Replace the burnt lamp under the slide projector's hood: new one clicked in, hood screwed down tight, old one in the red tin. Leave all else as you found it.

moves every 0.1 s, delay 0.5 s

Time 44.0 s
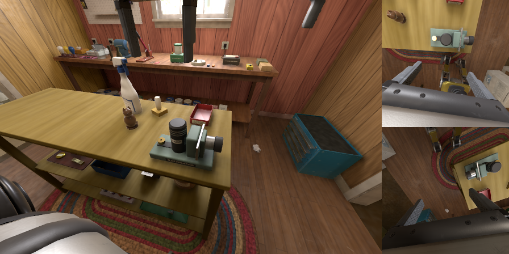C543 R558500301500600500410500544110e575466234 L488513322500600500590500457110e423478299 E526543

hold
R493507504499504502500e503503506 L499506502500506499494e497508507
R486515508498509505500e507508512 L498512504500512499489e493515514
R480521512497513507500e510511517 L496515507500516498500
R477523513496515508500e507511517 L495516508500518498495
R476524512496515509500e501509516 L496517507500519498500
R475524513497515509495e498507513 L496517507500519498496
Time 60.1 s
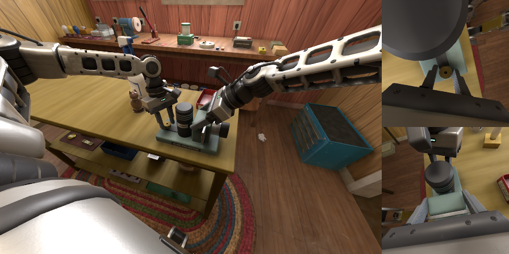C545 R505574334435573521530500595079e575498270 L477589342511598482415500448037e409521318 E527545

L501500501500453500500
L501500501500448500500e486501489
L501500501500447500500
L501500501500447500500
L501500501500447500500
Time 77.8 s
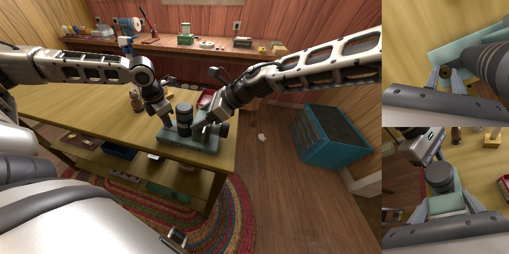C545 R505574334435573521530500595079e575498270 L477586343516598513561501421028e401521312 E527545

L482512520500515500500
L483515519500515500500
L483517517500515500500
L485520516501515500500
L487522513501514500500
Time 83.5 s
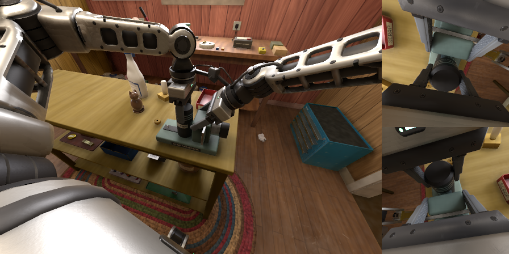C545 R505574334435573521530500595079e575498270 L495572337500600500471500404060e424510324 E527545

L500458501e503485494
L501461505e504486495
L503467510
L507483523
L512501534
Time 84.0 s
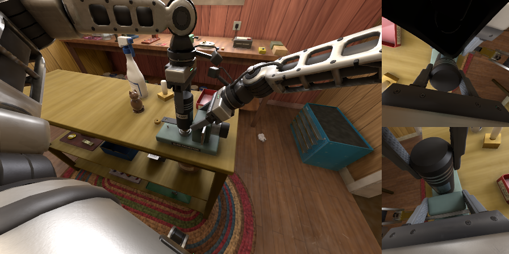C545 R505574334435573521530500595079e575498270 L495557337500600500471500404060e424503321 E527545

L513518539
L512530538e520511511
L510538534e517514510
L509543529e515517510
L507546522e511519509
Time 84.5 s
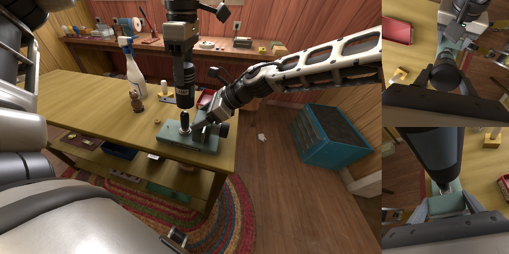C545 R505574334435573521530500595079e575498270 L497541344500600499471499404060e431499322 E527545

L505547516e508520508
L503541509e503517505
L501533503
L500525500
L499520500
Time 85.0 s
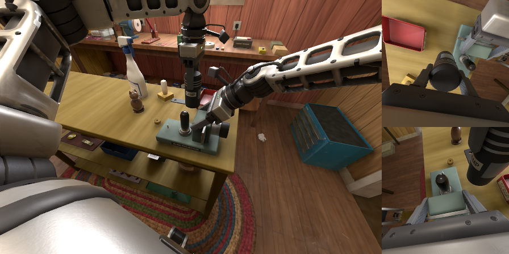C545 R505574334435573521530500595079e575498270 L503562363500600499471499404060e441507328 E527545

L499512500
L500506500500500500521
hold
hold
hold
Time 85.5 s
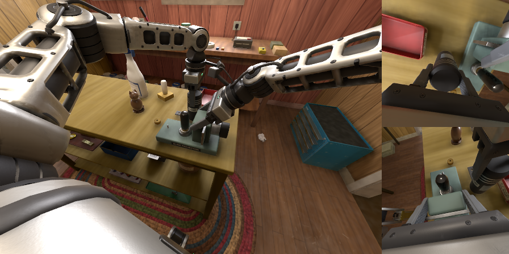C545 R505574334435573521530500595079e575498270 L504578365500600500471500404060e442514330 E527545

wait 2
L500490500
L500480500500500499500
L500473500499501496500
L500472499497502493495e491490496
L499472496495503489500
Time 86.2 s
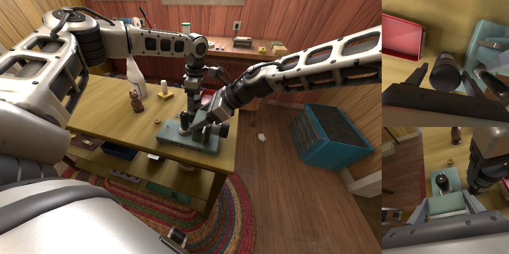C545 R505574334435573521530500595079e575498270 L504581365500600500471500404081e442515330 E527545

L498474492493504486500
L494479487493504485500
L490484483493504485492
L487490480492505485500
L487497479492505484500
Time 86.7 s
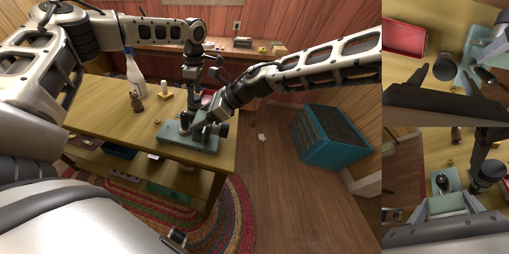C545 R505574334435573521530500595079e575498270 L504568365508600497469499405076e437511328 E527545

L487503478492505484500
L487507478493505485490
L489510478493504485500
L491512479492504485500e477514486
L493515481492505485500
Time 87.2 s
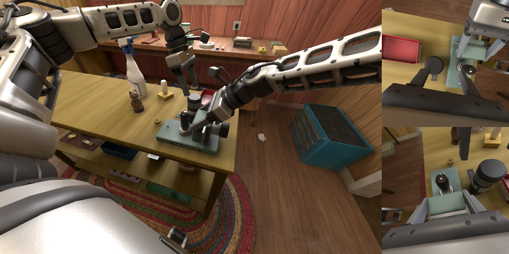C545 R505574334435573521530500595079e575498270 L499559356534592482460497408068e420516324 E527545

L496516482493505484500
L500518484493504485500
L504518488493504487500
L507514491496502492500
L509510493
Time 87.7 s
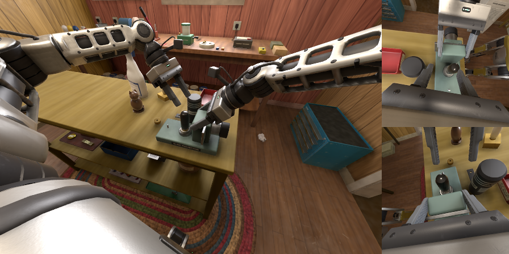C545 R505573334435573521530500595079e575498270 L493564344557575466452497413058e406525316 E527545

L506505496
L503503499
L501501500
hold
hold
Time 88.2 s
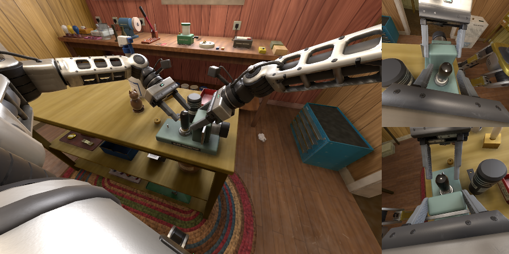C545 R505573334435573521530500595079e575498270 L496572336569557456446500416058e403531314 E527545

R500500501500500500490 L500500500500500500468
hold
hold
hold
hold
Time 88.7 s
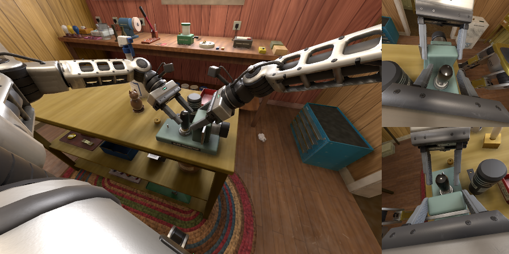C545 R505573334435573521530500595079e575498270 L496573336569557456446500416058e403531315 E527545

R499502501
R499503501
R498505501
R498507501
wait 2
L500494501
L500487501
L500480501
L499483501500501501500
L499481502504503502500
L500479504508505503500e503488502
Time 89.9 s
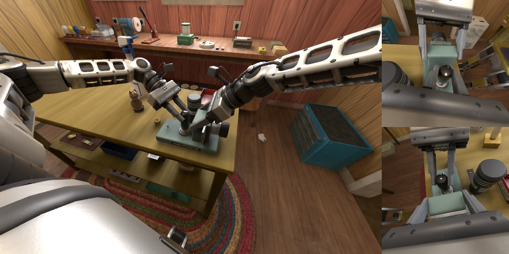C545 R505573334435573521530500595079e575498270 L496573336569557456446500416031e403531315 E527545

L502477507511507505500
L504477512513508507500
R499504501 L507479517514508507500
R500501500 L509482521515509507500
R500500500 L511487524515509507500
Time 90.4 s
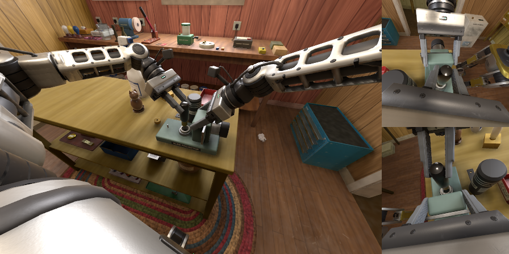C545 R505574334435573521530500595079e575498271 L496562336566562457443504418031e404528315 E527545

L513491526515508506500
L513495527515508506500e528484511
L513498528514509507500
L514501528515509507500
L514505528515508506500
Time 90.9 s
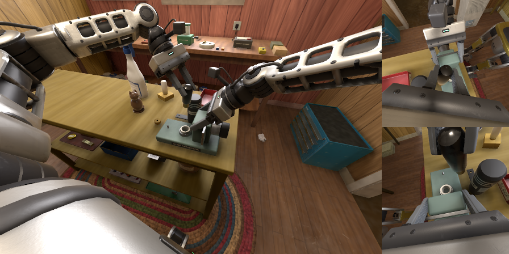C545 R505574334435573521530500595079e575498270 L500552346550580467429516431031e416520322 E527545

L514507529515508506500
L513509528515508507500
L513511528515508507500e526493503
L513512528515508506500
L513513527515509506500
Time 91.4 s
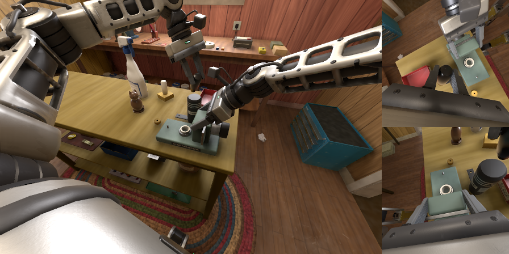C545 R505574334435573521530500595079e575498270 L508551361535592484417523450031e432513328 E527545

L512515526515509507500
L512517525515508507500
L512518524515508506500
L511519522515509506500
L509521521515509507500
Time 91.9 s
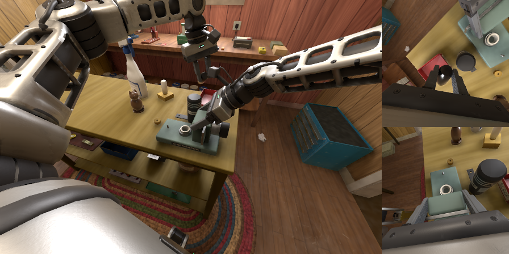C545 R505574334435573521530500595079e575498270 L515557376522597506407523471031e446511330 E527545

L508523519515508507500
L508525517515508506500e509507501
L506525514515509506500e506506501
L505526511514508506500e506507501
L503524507512507505500
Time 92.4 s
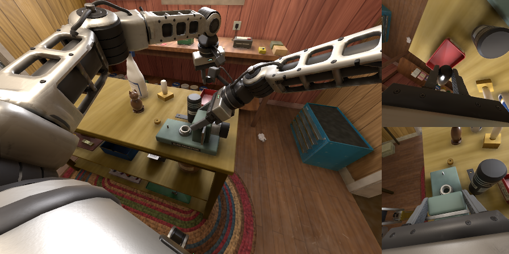C545 R505574334435573521530500595079e575498270 L521567389512595530401515492031e456515331 E527545

L501519504510506504500
L500510502506503503500
L500503501502501501500
hold
hold
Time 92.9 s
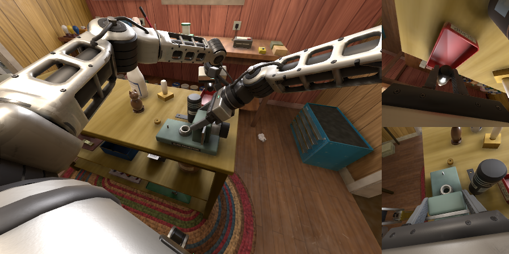C545 R505574334435573521530500595079e575498270 L524581396508585552401503510031e460519331 E527545

L500510500
L499520501500499500500
L499525501
L500524501
L501521500
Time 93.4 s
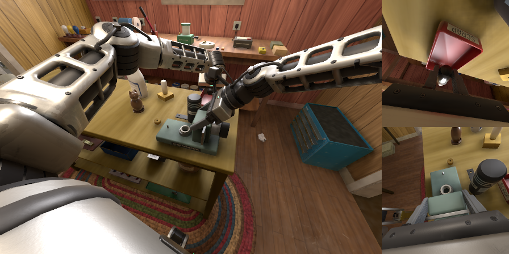C545 R505574334435573521530500595079e575498270 L525583397508582557401500513031e460520331 E527545

L500518500
L499512500
L500506500500500500510
L500503499500500500509
hold
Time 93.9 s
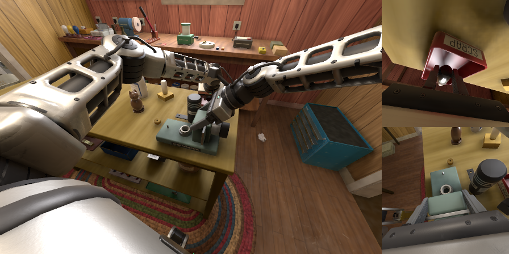C545 R505574334435573521530500595079e575498270 L524595397507582557401500512031e462527332 E527545

L500501500
hold
hold
hold
L500490499
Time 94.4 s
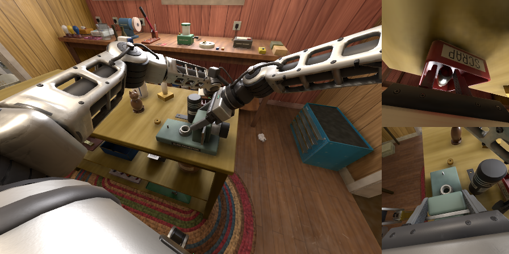C545 R505574334435573521530500595079e575498270 L524599397507582557401500512040e462528332 E527545

L499479498e496485500
L499475498499496497500
L498478498498491495504
L495482500498487493500
L491485502497485492500
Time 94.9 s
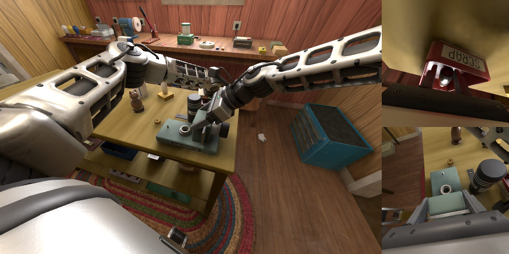C545 R505574334435573521530500595079e575498270 L524596397507582557401500512040e462528332 E527545

L488488503497484491500
L488489503497483491505
L487491503497483491500
L486491504497484491500
L485493504497484491500
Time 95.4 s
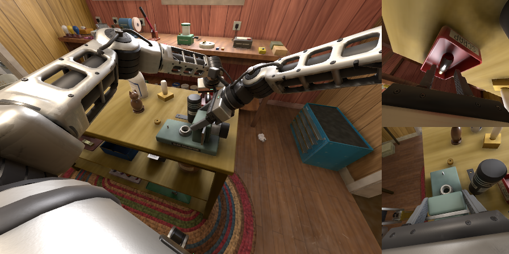C545 R505574334435573521530500595079e575498270 L522586397505583555401510494044e458522332 E527545

L486493504497483491500e491496499
L486494504497483491500e492496499
L485494505497484491504e491496499
L485494505497484491500e490498499
L485494505497483491500
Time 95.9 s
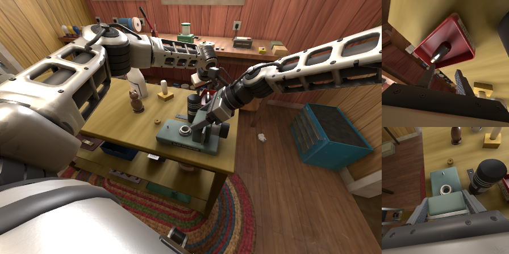C545 R505574334435573521530500595079e575498270 L514581399503585552411526463049e453521332 E527545

L485495504497483491500
L485496504497484491500
L485495505497484491500
L485495505497483491500
L485496505498483491500
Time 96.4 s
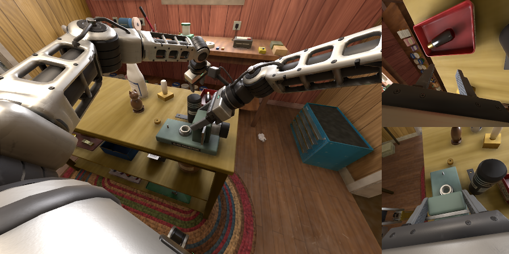C545 R505574334435573521530500595079e575498270 L506577401503588547436538433053e448519331 E527545

L486496505498484491506
L485496505497484491500
L485497505497484491500
L485497505497483491500
L485497504497483491500e492498498
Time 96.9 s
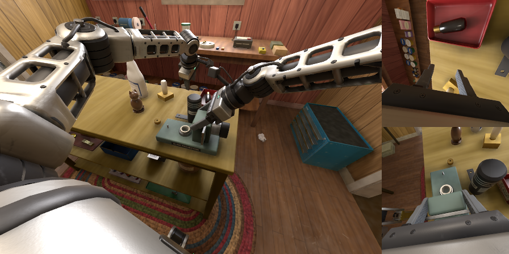C545 R505574334435573521530500595079e575498270 L498575403504590544464542417053e443520331 E527545

L485497505497484491500
L485496505497484491500
L486497505497484491500
L485497505497483491505
L485497505497483491500
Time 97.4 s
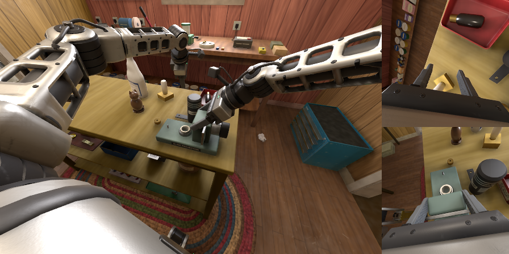C545 R505574334435573521530500595079e575498270 L490573406506591541499541409059e438520330 E527545

L485497505497484491505
L485498505497484490500
L485498506498484490500
L485498506498483491500
L485498505497483491500
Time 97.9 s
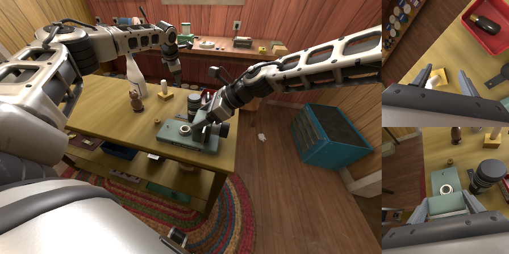C545 R505574334435573521530500595079e575498270 L482571409510592538534533412064e434520330 E527545

L486498505497484491500e496499500
L485498506497484491500e496498499
L485498506497484491500
L485500505497484491500
L487501505497486492500
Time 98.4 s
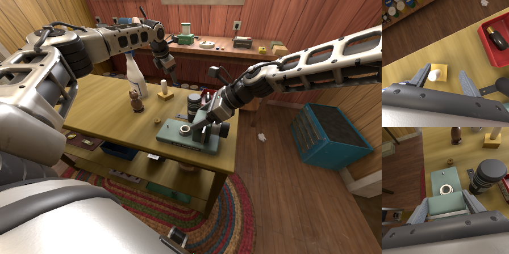C545 R505574334435573521530500595079e575498270 L473570412515592537565519427069e430522329 E527545

L490501504498489494500
L495501502499493497500
hold
L500500500
hold
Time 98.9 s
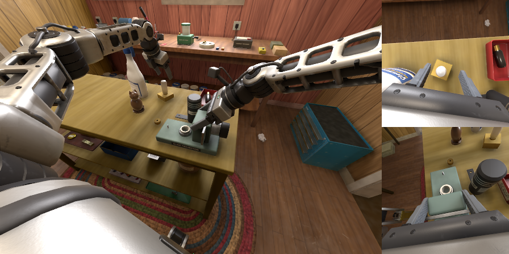C545 R505574334435573521530500595079e575498270 L465570415519591537586503449069e428523328 E527545

L500501500500500500480
L501508499
L501515497
L501520498
L501522499501501500500
L500519500
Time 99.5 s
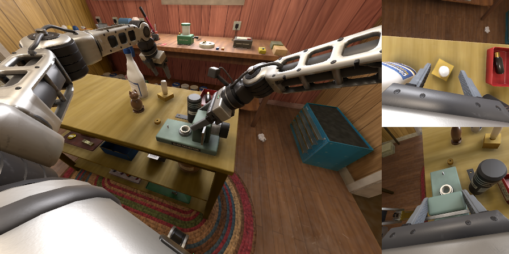C545 R505574334435573521530500595079e575498270 L464570415519591537589500454069e427523328 E527545

L499514500500500500500
L500508500
L501503500
L500501500
L500501500500500500477
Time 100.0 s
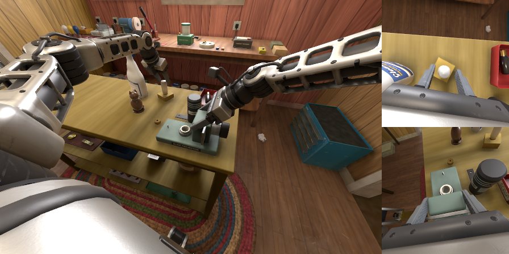C545 R505574334435573521530500595079e575498270 L464580415520590538588500453049e425527327 E527545

hold
hold
hold
hold
hold
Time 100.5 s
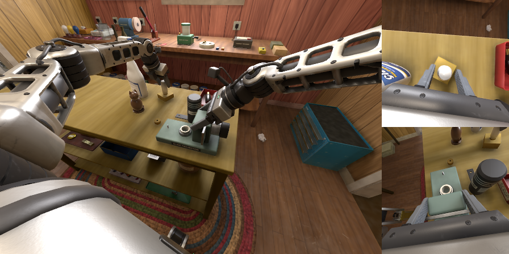C545 R505574334435573521530500595079e575498270 L465583415520591537589500454037e426528328 E527545

L500490500
L500480499
L501476496500502500500e496488497
L504478490500506500500e492489496
L509483479500512500500e484493493
L514489470500516500500e479495490
L515492465500518500500
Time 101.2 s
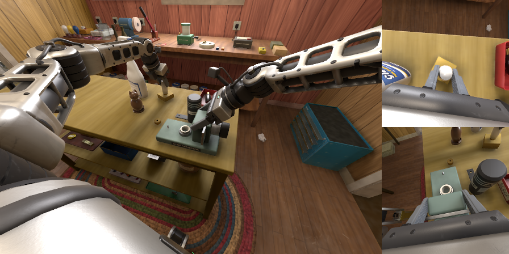C545 R505574334435573521530500595079e575498270 L465580415520591538589500454030e425527327 E527545

L515493463499519500500
L515493463499519500500
L516494464500519500500
L516494464500520500500
L515494463499520500500
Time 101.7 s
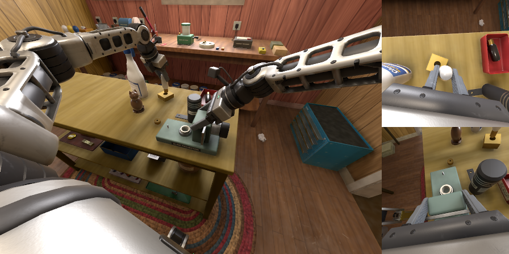C545 R505574334435573521530500595079e575498270 L469571404526590534578501437030e417523323 E527545

L515494463499519500500
L515495463499519500500
L515495463500519500500e494497495
L515495463500519500500
L514495463499519500500
